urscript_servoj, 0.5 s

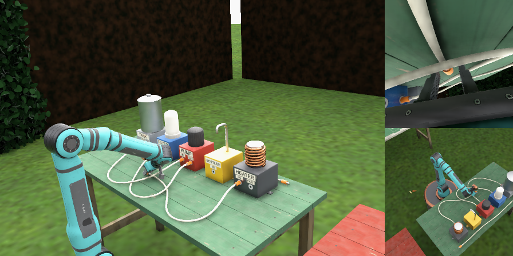R joints 6 -7 128 53 66 -111, 556 117 19, 13 72 -68, -98 18 0, 36. Camera -646 -1195 882, 73 59 -33, 61 -79 -7
servoj([0.0960, -0.1232, 2.2343, 0.9299, 1.1556, -1.9436])
rq_move(171)

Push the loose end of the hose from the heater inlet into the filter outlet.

servoj([0.0954, -0.1219, 2.2360, 0.9306, 1.1540, -1.9450])
rq_move(254)
